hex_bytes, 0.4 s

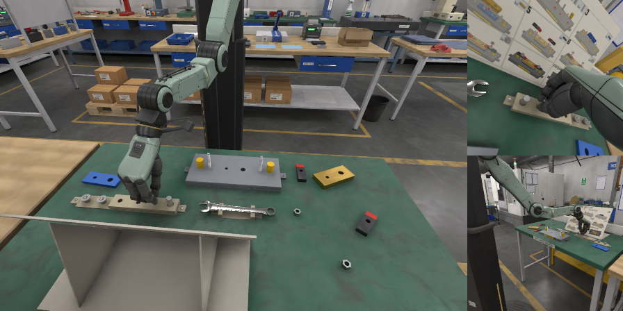R -223 463 406, 0 100 -1, -34 -1 -94, 0, tips 19 48 149, 31 67 150, 8 62 150, -13 50 72. Base. Camera 1367, 0 62 78, 100 0 0

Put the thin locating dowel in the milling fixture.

8E66B553A800800800FFF80180F7F780080080080080080080080F7F3800800800
